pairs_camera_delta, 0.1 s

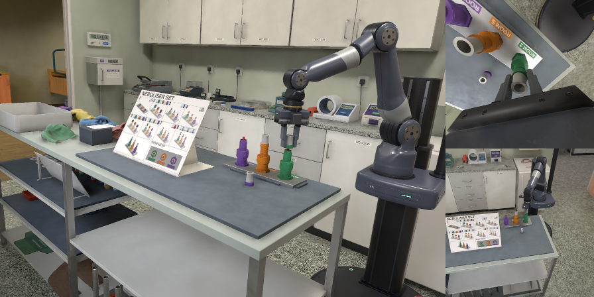R 233 -17 1206, -6 97 25, 97 0 24, 32. Base. Camera 421, 6 -97 -25

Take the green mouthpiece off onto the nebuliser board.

position x=+0 y=-8 z=-3 grip=-10 | base forward=+0 left=+0 turn_left=+0.0
